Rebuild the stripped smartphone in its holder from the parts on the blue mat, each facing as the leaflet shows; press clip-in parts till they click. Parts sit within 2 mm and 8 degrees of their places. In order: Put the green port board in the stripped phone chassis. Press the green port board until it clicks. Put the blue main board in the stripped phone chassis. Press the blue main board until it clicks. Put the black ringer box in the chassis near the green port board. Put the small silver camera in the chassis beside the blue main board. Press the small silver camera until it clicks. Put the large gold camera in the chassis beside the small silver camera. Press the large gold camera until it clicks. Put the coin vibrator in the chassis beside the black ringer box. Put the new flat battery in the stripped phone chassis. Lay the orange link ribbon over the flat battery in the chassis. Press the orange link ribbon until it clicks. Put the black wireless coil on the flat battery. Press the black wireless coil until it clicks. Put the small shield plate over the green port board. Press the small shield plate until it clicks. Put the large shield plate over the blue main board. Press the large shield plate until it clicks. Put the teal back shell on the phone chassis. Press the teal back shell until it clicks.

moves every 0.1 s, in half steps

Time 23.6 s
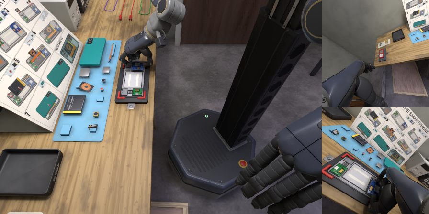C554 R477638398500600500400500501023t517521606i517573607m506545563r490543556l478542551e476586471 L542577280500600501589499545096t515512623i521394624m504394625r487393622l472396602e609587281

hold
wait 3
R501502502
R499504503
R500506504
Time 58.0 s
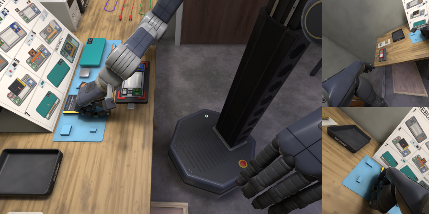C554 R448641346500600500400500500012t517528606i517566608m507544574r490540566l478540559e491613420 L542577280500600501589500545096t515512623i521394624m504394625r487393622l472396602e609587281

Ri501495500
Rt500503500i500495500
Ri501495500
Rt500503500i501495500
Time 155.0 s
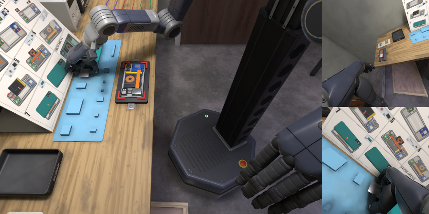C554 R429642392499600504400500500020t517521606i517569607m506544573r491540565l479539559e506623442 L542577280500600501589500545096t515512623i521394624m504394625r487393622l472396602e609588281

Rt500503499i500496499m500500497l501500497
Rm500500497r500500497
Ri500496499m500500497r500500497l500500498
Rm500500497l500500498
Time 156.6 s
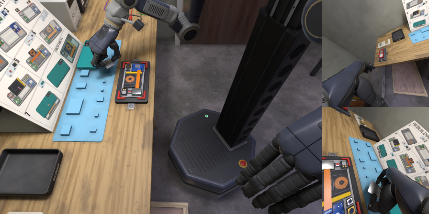C554 R451633395497600503425500434017t517523606i517567607m506544566r490541559l479540554e525628443 L542576280500600501589500545096t515512623i521394624m504394625r487393622l472396602e609587281

R585504511499420498500
R582508510501424497500
R575512510501430497500
R561516509501444497500
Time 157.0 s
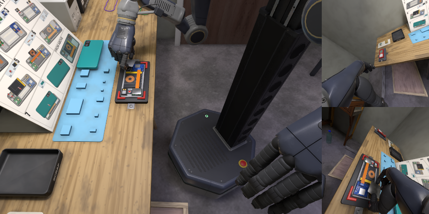C554 R471634397496600500480500402017t517523606i517567607m506544566r490541559l479540554e533628440 L542577280500600501589499545096t515512623i521394624m504394625r487393622l472396602e609587281

R541518507501462497500
R524514505501478497500
R509508504
R502504503
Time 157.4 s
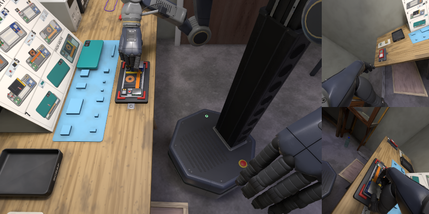C554 R477636397497600500500500400017t517523606i517567607m506544566r490541559l479540554e535629439 L542577280500600501589499545096t515512623i521394624m504394625r487393622l472396602e609587281

hold
hold
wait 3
R501502502
R501504502499502498500
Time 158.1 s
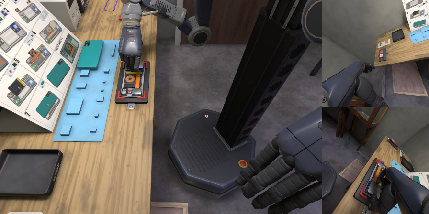C554 R477637397497600500499500400017t517523606i517567607m506544566r490541559l479540554e535629439 L542577280500600501589500545096t515512623i521394624m504394625r487393622l472396602e609587281

R501506502499504498500
R500508500500504500500
R500506500
R503504501500502500500
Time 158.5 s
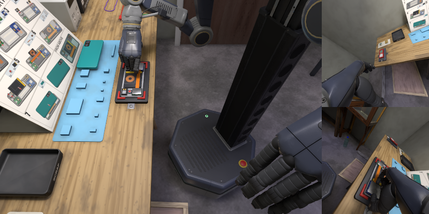C554 R477639397498600500497500400017t517523606i517567607m506544566r490541559l479540554e537629438 L542577280500600501589500545096t515512623i521394624m504394625r487393622l472396602e609587281

hold
hold
Rt500501500
Ri500499500
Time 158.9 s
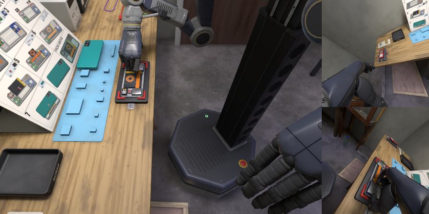C554 R477639397498600500496500400017t517523606i517567607m506544566r490541559l479540554e537629437 L542577280500600501589500545096t515512623i521394624m504394625r487393622l472396602e609587281

Rt500499500i500501500
Rt500497500i500502500
Rt500496500i500504500
Rt499495500i499505500
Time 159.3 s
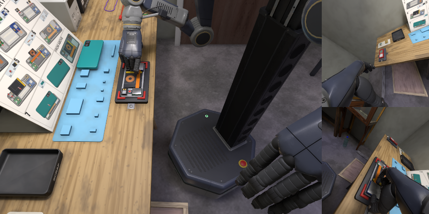C554 R477639397498600500496500400022t516520606i517570607m506544566r490541559l479540554e537629437 L542577280500600501589500545096t515512623i521394624m504394625r487393622l472396602e609588281

Rt499498500
Ri499503500
Rt500501500
R499494503
R500486504i500501501
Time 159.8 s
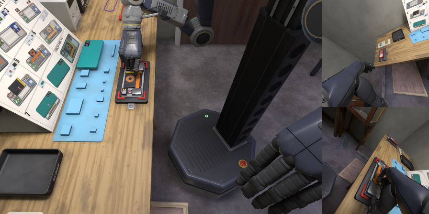C554 R477638397498600500496500400024t515519606i517573607m506544566r490541559l479540554e537629438 L542577280500600501589500545096t515512623i521394624m504394625r487393622l472396602e609587281

R500482516506500499500t501500500i500502501m500500503r500500502l500500502
R500484528512500497500i500501500m500500505r500499504
R498492533514500496500m500500506r500499504e472498523
R498500536514500496500m500500505r500500504l500500502
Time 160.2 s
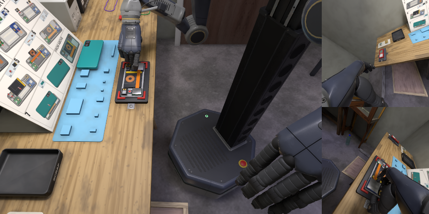C554 R477635402499600508496508400025t516519606i517574607m506543571r490540563l478540556e532628441 L542577280500600501589500545096t515512623i521394624m504394625r487393622l472396602e609588281

R498504524510500497500r500500502
Rr500500502l500500502
R501502502m500500501
Rr500500501
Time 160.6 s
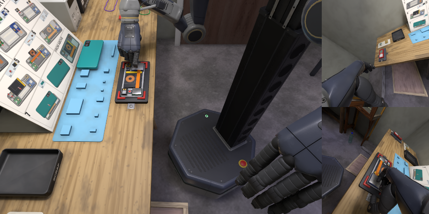C554 R477636405501599512497512401025t516519606i517574607m506543574r490540565l478540558e530628442 L542577280500600501589500545096t515512623i521394624m504394625r487393622l472396602e609587281

Rl500499501
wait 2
R501504502501500502500l501500501
R501508502
R503512501
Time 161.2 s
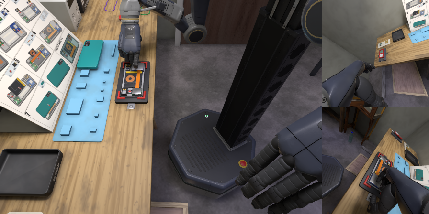C554 R477637405500599513496513401025t516519606i517574607m506543574r490540566l479539560e532628442 L542577280500600501589500545096t515512623i521394624m504394625r487393622l472396602e609587281

R501516502
R502518503i500501501
R502520503i499502503
hold
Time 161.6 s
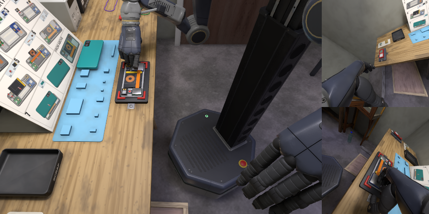C554 R476639404499599511496511401024t516519606i517572604m506543574r490540566l479539560e534628440 L542577280500600501589500545096t515512623i521394624m504394625r487393622l472396602e609588281

R503516505i499503505
Ri499504506
Ri499505507
R501514506t499495502i497511508
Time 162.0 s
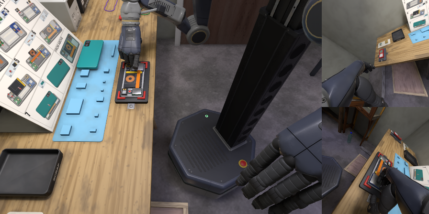C554 R476639404499599510496510401023t516519606i517572605m506543574r490540566l479539560e534628440 L542577280500600501589500545096t515512623i521394624m504394625r487393622l472396602e609588281

R501502506t499490510i498524518
R501488506t499485516i498529519
R492484507504508500500t502483514i500525516
R477492509503520498500t501489508i501523509
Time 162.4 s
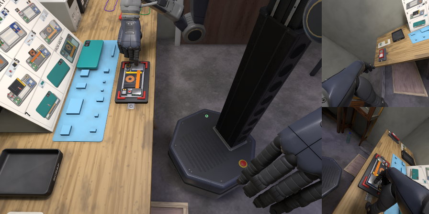C554 R476633406500599510492510401044t517501623i518577626m506543574r490540566l479539560e530628443 L542576280500600501589500545096t515512623i521394624m504394625r487393622l472396602e609588281

R455494514502538499500i500524502
R438490520498556501500t499498501i499519498
R430484527497570502500t498499500i498505498
R426482531498576504500i498499499
